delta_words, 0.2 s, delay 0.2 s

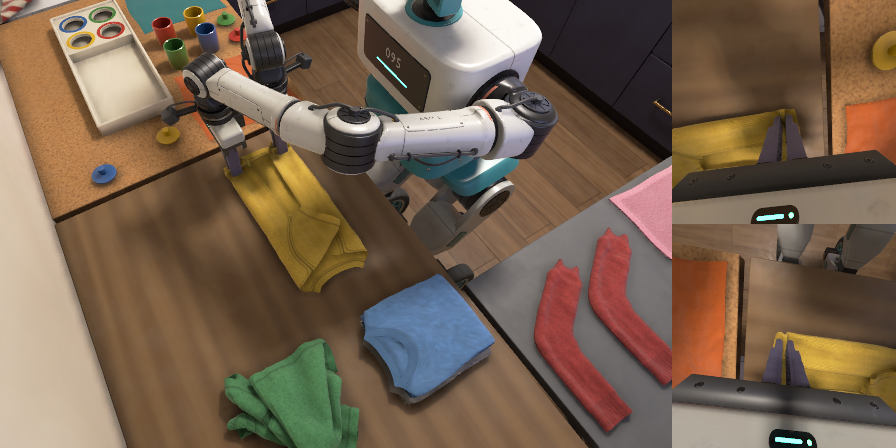R -134 791 686, -1 100 0, 52 1 -85, 7. L -233 791 624, -1 100 0, -53 -1 85, 8. Base. Camera 808, -1 86 52, 100 1 0

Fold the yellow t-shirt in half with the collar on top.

R right 2 down 3 near 3 tipaway 0 close 3 L right 2 down 2 near 4 tipaway 0 open 1 B500500500
